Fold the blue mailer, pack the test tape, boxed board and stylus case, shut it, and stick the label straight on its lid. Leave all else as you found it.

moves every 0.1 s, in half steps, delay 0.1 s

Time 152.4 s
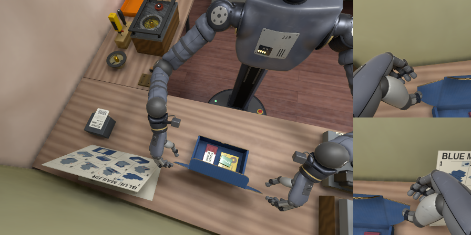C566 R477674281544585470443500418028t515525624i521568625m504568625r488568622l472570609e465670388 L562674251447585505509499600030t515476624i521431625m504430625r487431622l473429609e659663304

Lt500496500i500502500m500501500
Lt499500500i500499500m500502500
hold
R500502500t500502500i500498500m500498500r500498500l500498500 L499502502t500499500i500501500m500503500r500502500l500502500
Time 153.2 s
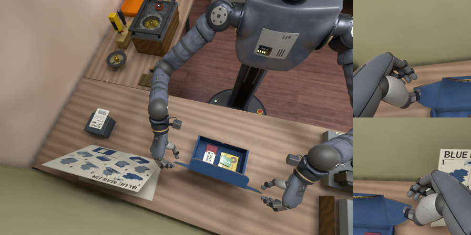C566 R478677280544585470443500418021t516529624i521565625m504566625r488566622l472568609e465671388 L559677250447585505509500600021t515470624i521435625m504434625r487434622l472432609e657664304

R517528494t500502500i500497500m500496500 L484528507t500499500i500501500m500502500
R516526493t500499501m500496500r500496500l500496500 L484526507t500494498i500504499m500503499r500504500l500504500
R510520494t499495503i500501502m500497501 L488520505t499508503i500498502m500502501
R506512497t500502500i500499500m500499500 L494512503t500497500i500502500m500502500
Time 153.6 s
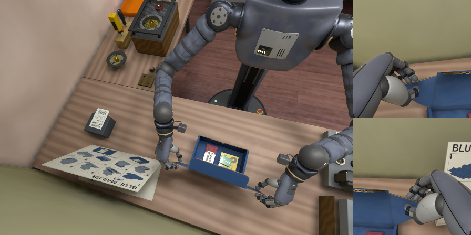C566 R482683279544585470443500418012t515534623i521561625m504561625r487561622l472563609e467674388 L556683252447585505509500600009t516462622i521440624m504438624r487439622l472437609e654667305

R504506500t502518494i500490497m500496499 Lt502482493i500510497m500505498l500501500
Rt500503499i500497499m500499500 L499502502t500499500i500502500m500501500
Rt501510496i500494498m500496499 Lt501489496i500507498m500504499r500505500l500505500
Rt501513494i499492497m500496498r500497499l500495500 Lt502483492i499512495m500507498
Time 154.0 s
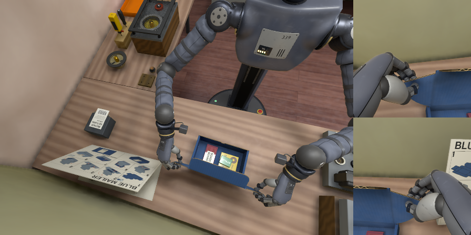C566 R482684279544585470443500418001t516541622i521557624m504559625r488561622l472562609e468675388 L555684252447585505508500600001t516458621i521443624m504440625r487440622l472439609e654668305

Rt503526486i499485494m500492496r500495498 Lt504471484i499518492m500510496r501507497
Rt504530483i499483492m500491496r500494498 Lt504471483i499517492r501508497
Rt505530483i499482492m501491496l500498500 Lt504470482i498519491m501510496l500502500
Ri498480491m501490496 Li497521490r501505498l500502500
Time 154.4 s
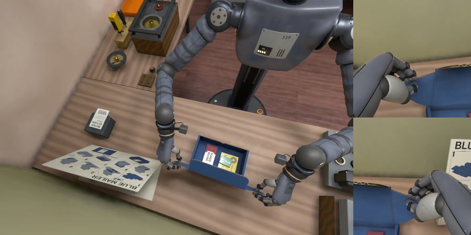C566 R482684279544585470443500418000t516544621i522556624m504557624r487559621l472557609e468675388 L555684252448585505509500600000t517455621i523444624m504443624r487444621l472443609e654668305

Rt504530482m501489495l500498500 Lt504470482m501511495l500502500
Ri496479490 L499498502500498500500
R503498502500508500500 L500498504499490502500t504469482i497523489m500512495r500502499l500502500
R504500505498520499500 L500500507501480503500
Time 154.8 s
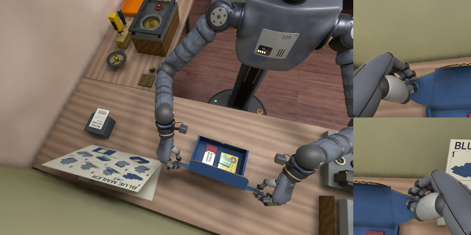C566 R482684279543585469442500419000t516545621i522556625m504557624r487558621l472555609e468675388 L555684252447585503505500600000t517455621i521444625m504443625r488445621l472445609e653669305

R509500508498528499500 L500500512501472503500
R510502510499534497500e511514502 L499502513501466503500
R511502509498536496500 L499504513501464503500
R511502509498536496500 L496504514501464503500
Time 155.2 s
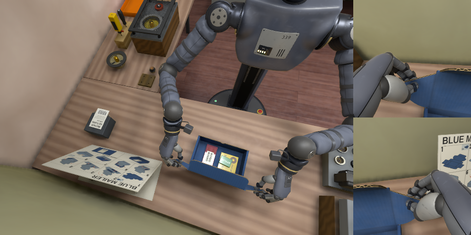C566 R483684280537584460427500432000t516544621i523555625m504557624r487559621l472555609e470678389 L555684254446584492486501599000t516455621i521445625m504442625r487444621l472446609e651671306

R514502508498536496500 L495506516500464504500e468514507
R517504510498536496500 L495506520499464506500e467516509
R521504515493536496500 L492506525499464509500e463520511
R525504517491536495500 L489506531498464511500m501513493r501503499
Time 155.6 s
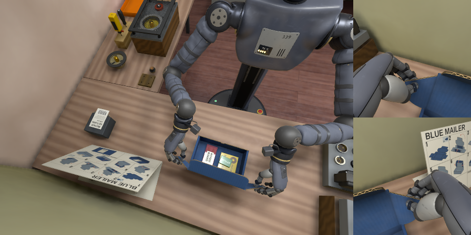C566 R485683282526582449412499453000t516544621i523555625m504557624r487559621l472555609e474682387 L555683257448582476460502592000t516455621i521445625m504442625r487443621l472446609e644674308

R532504516490534494500t505530482i497478489 L484506535496466514500
R539504513486532492500 L475506539494468515500
R545504510483528493500 L470508540491472516500
R549506508482524494500i499476487m500491496 L467508536490476517500
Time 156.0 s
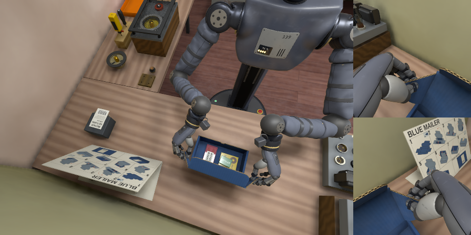C566 R492682286514574435402499479000t517545621i521557625m504555623r488555620l472555609e484690386 L552683264449575457437501578000t517455621i521443625m504444623r487444620l472446609e633680312

R546508504484516495500 L468510532492484514500t504469481i499525487m501510496r501501500
R539508500488506497500m500494498r500498500e522516501 L471510522494494510500m500508497r501502500
R525508496494500499500 L479510513496500507500
Lt502467479m500506498r500502499
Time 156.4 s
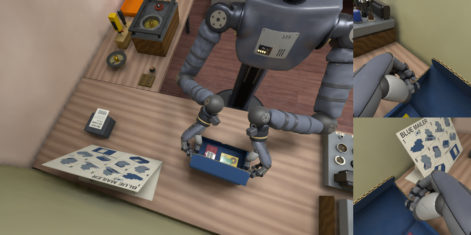C566 R498683287508568427401499488000t518544622i519558625m504555623r488553620l472555609e489694386 L548683269448568449430501572000t518457622i519443625m504446623r488447620l472446609e628683315

Rt501531481r500498500
hold
hold
R516510505498496496500i501473487m501494498r501498500 L494512510501504503500t501467479i500527486e508502502
R519516516 L500518521500506504500
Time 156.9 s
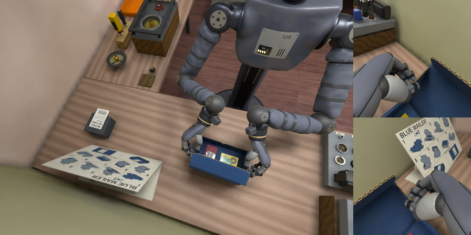C566 R498683287507568427401499489000t518544622i519559625m504555623r488551620l472555609e490694386 L548683269448568448430501571000t518457622i519442625m504446623r488448619l472446609e628683315

R523522525495496497500 L504524530498506503500
R523526527492498498500 L503528534497506505500t500467479i499526487
R523532527490498497500t500531481r500499500 L503534534495506509500
R522536526487498495500 L503538534493506512500
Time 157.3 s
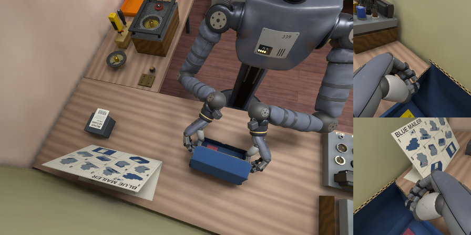C566 R500685292506564423400499491000t518544622i519559625m504556624r489550620l472555609e491696393 L550685274446564446430501572000t518457622i521442625m504446624r488448619l472446609e632686318

R520540525484498495500i500475488e504512565 L503542532490504513500
R518542524484498495500i500473487r500499499e501510566 L502544529490502513500
R517544522484498495500 L503546527490502513500
R514544520486498496500i499475488r500498499 L503548523493502512500e528532547
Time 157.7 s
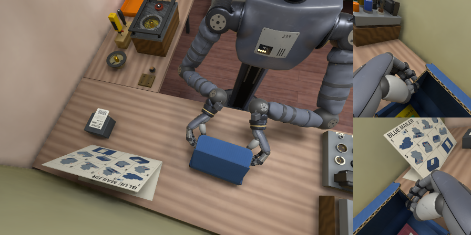C566 R502690299505553416400499493000t517543622i521558625m504556625r488549620l472555609e492699406 L553690281441553440429501571000t517457622i521442625m504445625r488448619l472446609e638691324

R507540516490498497500i499474487r500499500 L505542515495502509500e525532549
R500532512495498497500 L508534507497502505500t501467479i498527486e520522537
R498522503r500497499 L503524502
R499514497501498498500 L498514499503502499500
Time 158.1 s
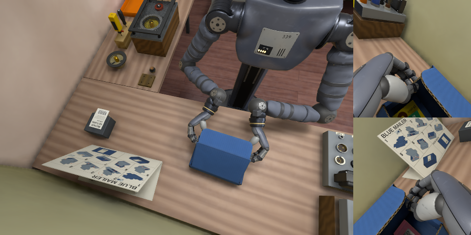C566 R503696304505545411400499494000t515543622i520557624m504556625r488551621l472555609e493700416 L555696285438544435428501570000t516457622i521443625m504444625r488448619l472446609e643697332

hold
Ri500477489
L499502497500500500500
hold
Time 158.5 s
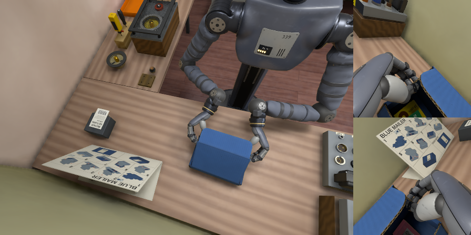C566 R503696304505544410400499494000t515543622i520556624m504556625r488551621l472555609e493700417 L555697285438544435428500569000t516457622i521444624m504444625r488448619l472446609e643698333

Li498525488
hold
Lt502470483i498521490m501507497
Lt500487495i500509497m500503499
Lt500501500i500500499m500499500
Lt500501500i499498500m500498500r500498500l500498500
Lt500502500i499497500m500497500r500497500l500497500
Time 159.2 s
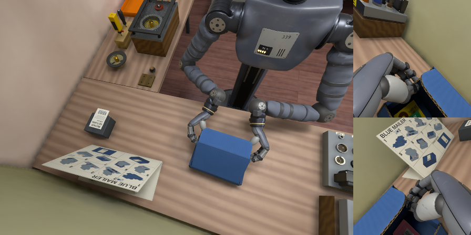C566 R503696304505544410400499494000t515542622i520556624m504556624r488551621l472555609e493700417 L556697285438543435428500569000t516459623i522443625m504444625r488448619l472446609e643698333

Lt500501499
Lt499502500i500498500m500497500r500497500l500497500
L498502499501502498500t499503500i500497500m500497500r500497500l500497500
L500506500t500504500m500497500r500497500l500496500
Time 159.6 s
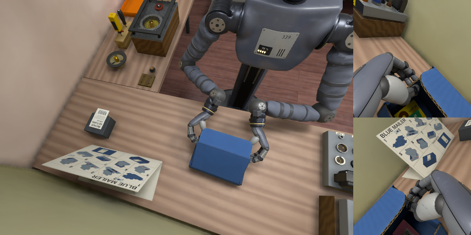C566 R503696304505544410400499494000t515542622i520556624m504556624r488551621l472555609e493700417 L555697285438544435428500569006t515461623i521440625m504441625r488444619l472443609e643698333

Rt504533480m500494497r501495498 L507502511503502499500t500507501i500496500m500496500r500494501l500492500
L515494525t500507501r499494502l500492500
L525484533500504500500t500508501i500496500m500495500r499492502l500492500e523508520
L532480532500508500500i500498501e537504517
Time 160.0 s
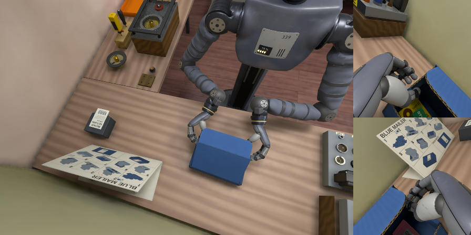C566 R503696304505544410400499494000t515542622i520556624m504556624r488551621l472555609e493700417 L557697289437545437429500571017t515468623i521436625m504436625r488438621l472434609e645698335

L540482511500518500500t500505501i500497501m500496501r500495501l501496500e567486497
L544482484500528500500t500504501r500496500e595462476
L541480469499534497500i500498500m500498500l500497500
L532476468497536494500r500498500
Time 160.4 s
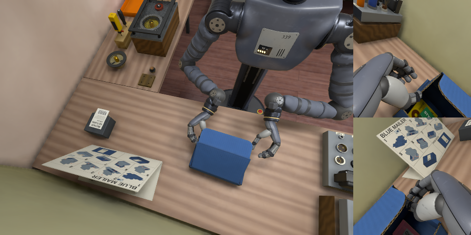C566 R503696304505544410400499494000t515542622i520556624m504555624r488551621l472555609e493700417 L566692290428545447441500581027t515474624i521432626m504432626r487432621l473430609e658695335

R501508498 L521474473494534487500t500502500i500497500m500497500r500498500l500498500
L509470477491530483500i500498500m500498500
Rm501495498 L495468481490526478500t500503500i500497500m500497500r500497500l500497500
L487468483487524474500i500499500m500499500r500498500l500498500e505458456
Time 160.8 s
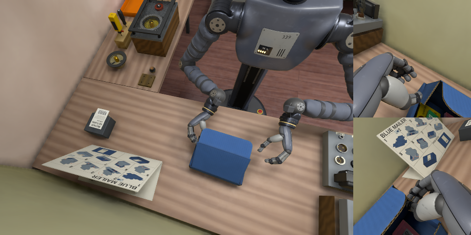C566 R503696304505544410400499494000t515542622i520556624m504555624r488551621l472555609e493700417 L569687285422551463463509592031t515476625i521430626m504430625r487429621l473428609e674683328

L480468486486522473500t500503500i500497500m500497500r500497500l500497500e493462457
L478468487486520473500i500499500m500498500r500499500l500499500e486466460
L476470490486520473500t500503500i500497500m500497500r500497500l500497500e483468462
L476470490484520472500r500499500l500498500
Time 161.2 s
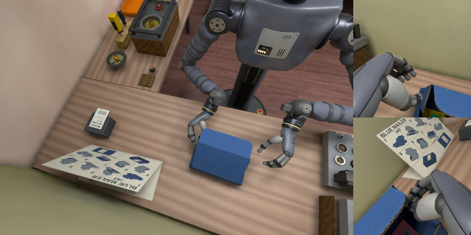C566 R503696304505544410400499494000t515542622i520556624m504556625r488551621l472555609e493700417 L565680283429563470481525595037t515479624i521427626m504427625r487427621l472425609e674675319

L472470493486522473500t500503500i500497500m500497500r500497500l500497500
L468472495487522474500m500499500
L464474498487522474500t500503500i500497500m500497500r500497500l500497500
L461478503489524475500i500498500m500499500l500498500
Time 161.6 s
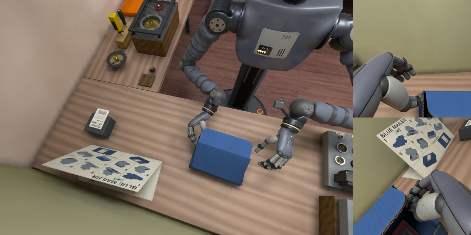C566 R503696304505544410400499494000t515542622i520556624m504556625r488551621l472555609e493700417 L559674282438574473503536593042t515482624i521424626m504424625r487424621l472422609e669668311

L454484508491524476500t500504500i500496500m500496500r500496500l500496500
L446486513494526478500t500502500i500499500m500498500r500498500l500499500e453468466
L438490519497528477500t500504500i500496500m500496500r500496500l500496500e444466465
Ri500478489m500495498r501494497 L430492524499528478500t501502500i500499500m500498500r500499500l500499500e435468469
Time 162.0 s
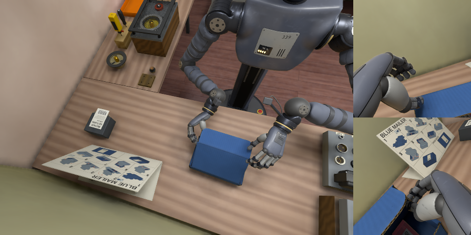C566 R503696304505544410400500494000t515542622i520556624m504556625r488551621l472555609e493700417 L549671284448583480527539588049t514485624i521421626m504421625r487421621l472419609e660662304

L426494529499530478500t501505500i500495500m500496500r500496500l500496500e428468472
L427496527499530478500t500502500i500498500m500498500r500498500l500499500
L445508523499522481500t500504500i500496500m500497500r500496500l500497500
L465520517500514488500t500502500
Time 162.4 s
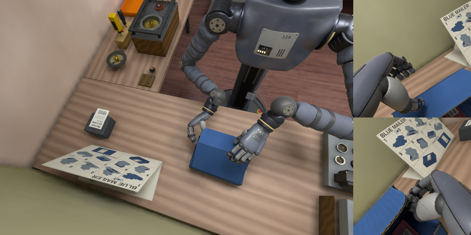C566 R503696304505544410400500494000t515542622i520556624m504556625r488551621l472555609e493700417 L534670290459590489551533579056t515489625i521418626m504418625r487417621l472415609e645655297

L485528510500508496500
L497526505
L502518501
hold
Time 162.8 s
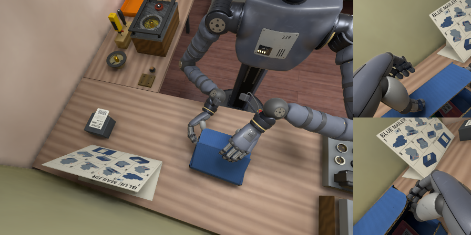C566 R503696304505544410400500494000t515542622i520556624m504556625r488551621l472555609e493700417 L531676292462592491556531577059t515490625i521416626m504416625r487415621l472414609e641656297

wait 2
Lt500501500
hold
L499502497
Rt505533480m500496498r501493496
hold
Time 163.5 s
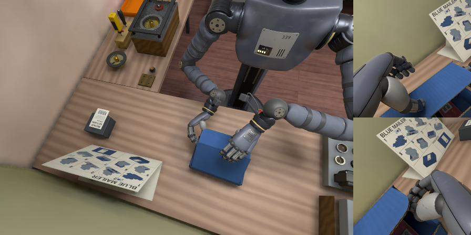C566 R503696304505544410400500494000t515542622i520556624m504556625r488551621l472555609e493700417 L531676292461592491556531577060t515491625i521416626m504416625r487415621l472414609e641656297

hold
Rt502521490i500486495m500498499r501496498 Lt499501500
Rt500504499i500498499m500499500r500499500
Rt500499500i500501500m500501500r500501500l500501500
Rt500498500i500502500m500503500r500502500l500503500
Rr500502500
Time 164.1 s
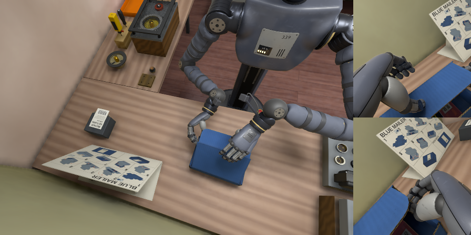C566 R503697304505544411400500494001t515540623i520558624m504556625r488552621l472556609e493700417 L531676292461592491556531577061t515491625i521416626m504416625r487415621l472414609e641656297

hold
Rt499498499i499502499m500503500r500503500l500503500 Lt499499500
R501500503i499503500m500502500
R503496511t500494500i500506500m500504500r500509500l500508500 Lt499499499
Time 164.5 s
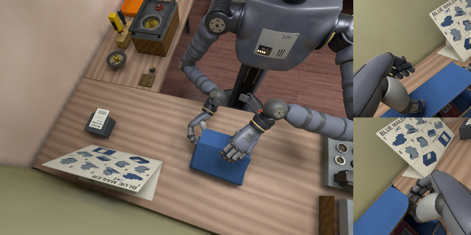C566 R503697304506545411400500494006t515539622i520560624m504560625r488554621l472559609e493700417 L531676292461592491556531577061t515491625i521416626m504416625r487415621l472414609e641656297

R506492526t500493502i501505501m500504501r500509501
R505486540500498500500t500491502i501505501m500506501r500510501l500508500
R501480547500494500500t500493502i501502501
R488478541500486500500t500494501i501502501m500504500r500505500l500504500e449460549 L500500500
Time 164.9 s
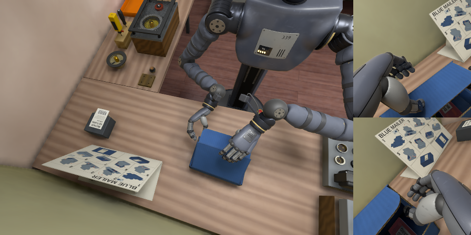C566 R504695310507545411400500492020t515531624i520566625m504565625r488565621l472568609e492699422 L531676292461592491556531577059t515490624i521416626m504416625r487415621l472414609e641656297

R466480527500474500500e412428553
R450482510501466503500t500497500i500502500m500503500r500503500l500502500e396404551 Lt500501501
R447482499500464504500i500502500m500502500e402394541
R454484492500464507500t500497500i500503500m500502500r500502500l500502500
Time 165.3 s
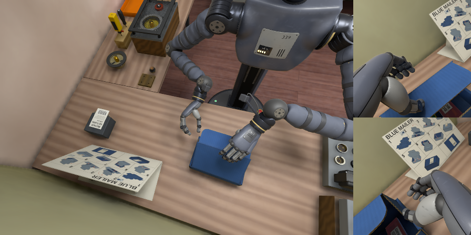C566 R497691315524546414404499473027t515526624i521568626m504569625r488569621l472571609e476685432 L531676292461592491556531577060t514490624i521416626m504416625r487415621l472414609e641656297

R462486482501466514500
R468488475502468520500t500498500i500502500m500502500r500502500l500502500 Lt501501500
R472492468500472523500
R477494464501472526500t500498500i500502500m500502500r500502500l500502500
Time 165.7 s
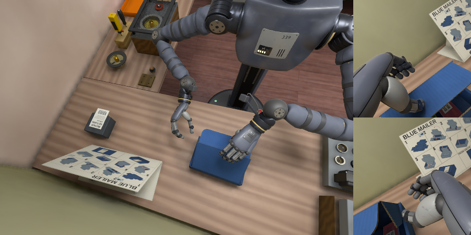C566 R490688311539550423414489450032t515523624i521570626m504571625r488571621l472573609e462666434 L531676292461592491556531577059t515490625i521416626m504416625r487415621l472414609e641656297

R481496461500474528500i500501500
R481494461500474528500t500498500i500502500m500501500r500502500l500502500
R481494461500474528500m500501500
R482494459500474528500t501498500i500502500m500502500r500502500l500502500 Lt501501500
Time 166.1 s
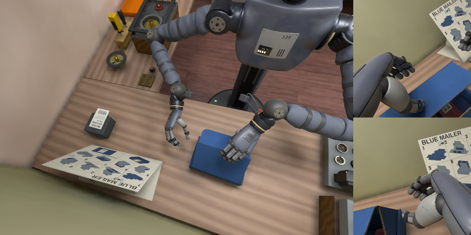C566 R486687303543558431430473434035t514522624i521572626m504572625r488573622l472575609e457660428 L531676292461592491556531577060t515491624i521416626m504416625r487415621l472414609e641656297

R484496460500474528500r500501500l500501500
R484496460500474528500t500498500r500501500l500502500
R484496460500474528500i500501500r500501500l500501500
R484494460500474528500t500498500i500501500m500501500r500502500l500502500
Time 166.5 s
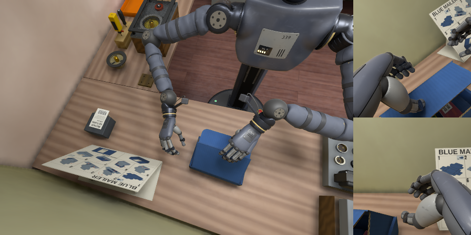C566 R482687294542567439451460422039t515520624i521574626m504574625r488574622l472577609e453655420 L531676292461592491556531577060t515491624i521416626m504416625r487415621l472414609e641656297

R484494460500474528500i500501500l500501500
R484494460501476526500t500498500i500502500m500502500r500502500l500502500
R488494465499476525500l500501500
R491496467500478523500t500498500i500502500m500502500l500502500
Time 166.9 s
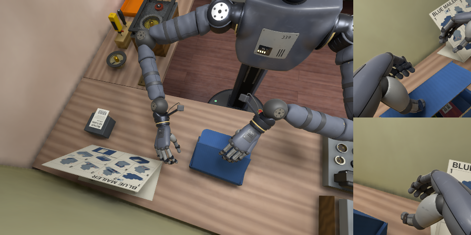C566 R479686286539575447475453415042t515518624i521575626m504575625r487576622l472578609e450644409 L531676292461592491556531577060t515491624i521416626m504416625r487415621l472414609e641656297

R497498466500476523500r500501500l500501500
R502500464502472524500t500498500i500502500m500502500r500502500l500502500
R513504466505470524500i500501500l500501500
R521508468508472523500t500498500i500502500m500502500r500502500l500502500
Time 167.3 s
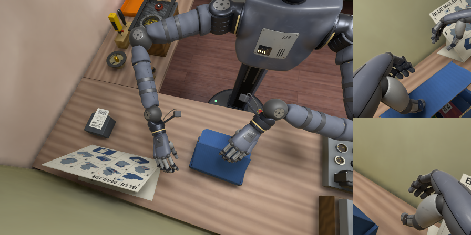C566 R479686279535582454501451413046t515516624i521577626m504577626r487578622l472580609e449630395 L531676292461592491556531577060t515491624i521416626m504416625r487415621l472414609e641656297

R530510471509470521500l500501500 Lt499500500
R538512474508468518500t500498500i500502500r500502500l500502500 Lt499500500
R541512473508468518500m500501500r500501500l500501500
R542514471510470519500t500498500m500502500r500502500l500502500
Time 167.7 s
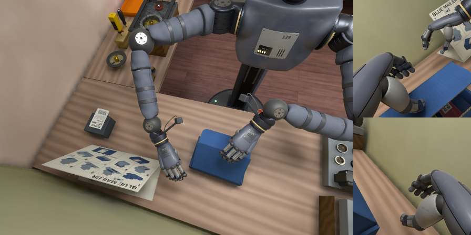C566 R486689273532589467528457414049t515515624i521579626m504579626r487580621l472582609e454619379 L531676292461592491556531577060t515491624i521416626m504416625r487415621l472414609e641656297

R545514471510468519500i500501500r500501500l500501500e536488438
R547514472508468518500i500502500r500502500l500502500e535504439
R544516472508468518500l500501500e537508445
R544512472508468518500t500498500i500502500m500502500r500502500l500501500e540510442
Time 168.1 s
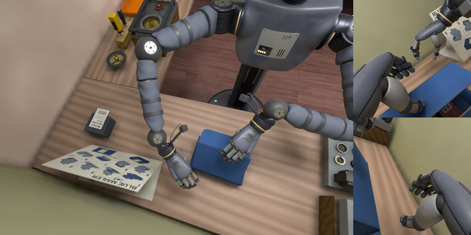C566 R495692267525594479553468422052t515513624i521581626m504581626r487581621l472584609e462616365 L531676292461592491556531577060t515491624i521416626m504416625r487415621l472414609e641656297

R546514473509468517500l500501500e545514443
R547514472509468517500t500498500i500502500r500502500e548520445
R547514472508468518500r500501500l500501500e550528446
R544514472508468518500t501498500m500502500r500502500l500502500e559524446
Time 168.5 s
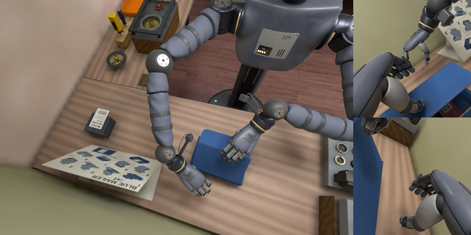C566 R504695262516598490574481436056t514511624i521583626m504582625r487583621l472585609e472620353 L531676292461592491556531577060t515491624i521416626m504416625r487415621l472414609e641656297

R545520475510470519500r500501500e569522445
R545526478508470518500i500501500r500501500e572528447
R541546496506478513500t500499500e545538471 Le500500500
R530566515502486508500e514540492
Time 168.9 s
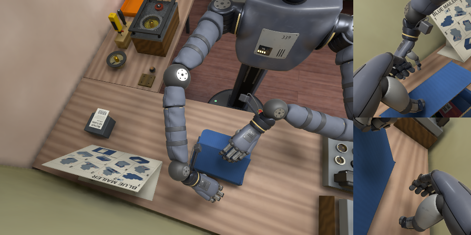C566 R514701258504600498588496454059t515510624i521584626m503584625r487584621l472587609e487626341 L531676292461592491556531577060t515490624i521416626m504416625r487415621l472414609e641656297

R520570530
R513562533
R511540529500500500500
R510518522
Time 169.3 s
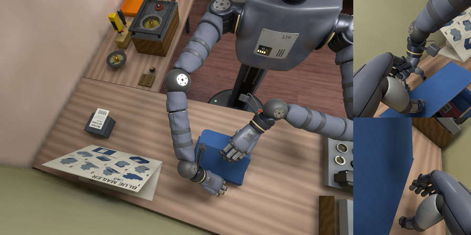C566 R518715264501600499590498457059t515509624i521584626m504584625r487584621l472587609e487632341 L531676292461592491556531577060t515491624i521416626m504416625r487415621l472414609e641656297

R505502512
R501500505
hold
hold
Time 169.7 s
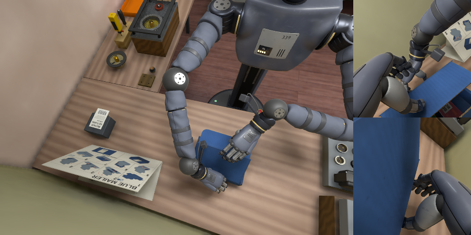C566 R519716266501600499590499457059t515509624i521584626m504584625r487584621l472587609e485632343 L531676292461592491556531577060t515491624i521416626m504416625r487415621l472414609e641656297

R502500504 L501508505
R503500506500498500500 L504516509
R503500506 L505526515500498500500
L506532517
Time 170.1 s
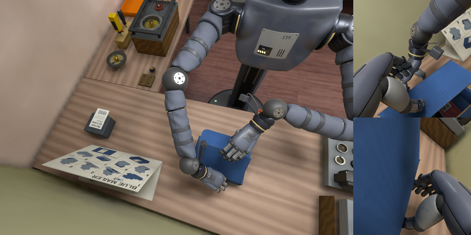C566 R519716267501600499591499458060t515509624i521584626m504584625r487584621l472587609e484631343 L531678293461592491556531577059t515490624i521416626m504416625r487415621l472414609e641657298

L507534516
Rt501500500 L506534513496500502500e510520510
Ri500500499 L504536509493500505500t500501500e512522511
L501538505492500507500e513526514
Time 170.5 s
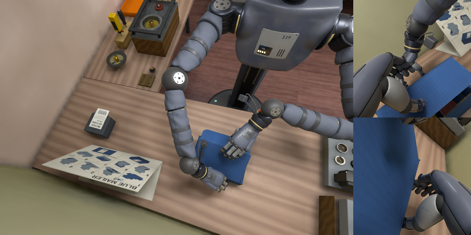C566 R519716267501600499591499458060t515509624i521584626m504584625r487584621l472587609e484631343 L533685296461591489555533577060t515490624i521416626m504416625r487415621l472414609e643662300

L500538500491500508500
Ri500501500 L500538493489500507500
L496536486489498507500
L493532480492498507500
